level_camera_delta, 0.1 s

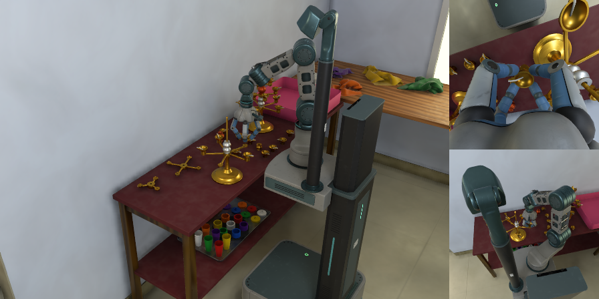R 96 1090 1963, 0 100 1, -99 0 12, 35, tips 0 -27 156, 26 0 157, 0 27 157, -28 0 156. Base. Camera 1273, 0 51 86, 100 0 0

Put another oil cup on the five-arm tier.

R501511500500501500485t500507497i489500495m500489495r512500495 B500500500
